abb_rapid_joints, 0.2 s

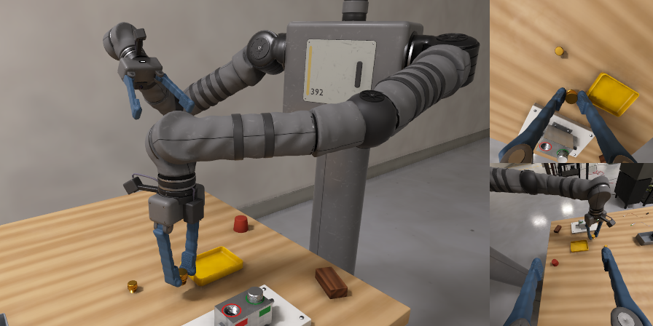R joints 16 54 16 118 -108 115 -75, 427 -291 298, 22 79 -58, 97 -26 1, 124. L joints 75 -6 -81 45 -141 105 111, 625 -65 51, 0 0 -100, -100 -5 0, 24. Camera 1063 367 466, -79 -53 -32, -56 83 2
T_ROB_R: MoveAbsJ [16.1,53.7,15.5,118.2,-108.2,114.5,-75.1], vmax, fine, tool0;
T_ROB_R: g_MoveTo 124.0;
T_ROB_L: MoveAbsJ [75.1,-6.0,-81.1,45.2,-141.1,105.0,110.5], vmax, fine, tool0;
T_ROB_L: g_MoveTo 24.1;

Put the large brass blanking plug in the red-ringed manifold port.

T_ROB_L: MoveAbsJ [77.0,-0.8,-79.8,51.3,-141.9,109.1,120.0], vmax, fine, tool0;
T_ROB_L: g_MoveTo 0.4;
